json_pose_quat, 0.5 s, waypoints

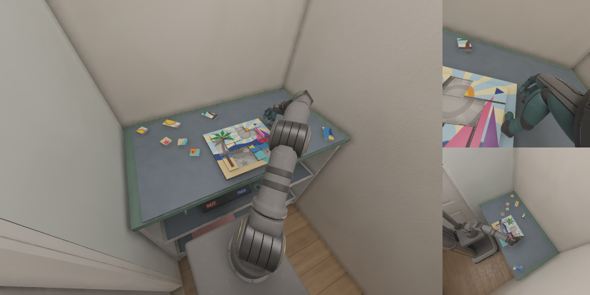R 505 -344 60, 6 41 -91, 93 -34 -9, 30, tips 13 10 91, 13 69 91, 5 37 62. Base. Camera 12 125 584, 61 -28 -74, -41 -91 0
{"arm": {"position": [0.505, -0.344, 0.060], "rotation": [0.157, -0.807, -0.551, -0.144], "gripper": 0.030, "thumb": [0.013, 0.010, 0.091], "index": [0.013, 0.069, 0.091], "middle": [0.005, 0.037, 0.062]}, "base": [0.000, 0.000, 0.000]}

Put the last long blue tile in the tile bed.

{"arm": {"position": [0.434, -0.464, 0.061], "rotation": [0.043, -0.951, -0.200, -0.231], "thumb": [0.013, 0.010, 0.090]}}
